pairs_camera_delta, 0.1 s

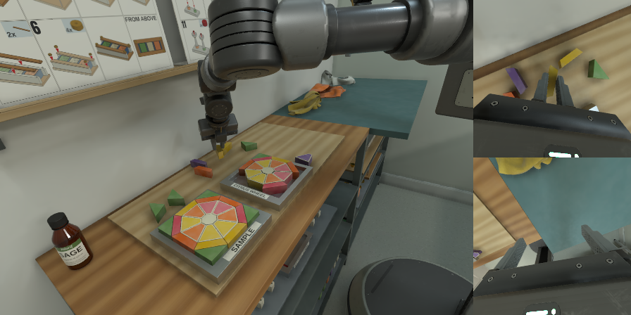R 496 -442 1026, 10 88 47, 77 -37 52, 110. L -61 -41 819, -6 53 85, 96 -21 20, 16. Base. Camera 420, -10 -88 -47

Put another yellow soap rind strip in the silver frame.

R: position x=+0 y=+0 z=+0 | L: position x=+10 y=-5 z=-29 rotation rx=+0.1 ry=+1.3 rz=+0.7 grip=-2 | base forward=+0 left=+0 turn_left=+0.0
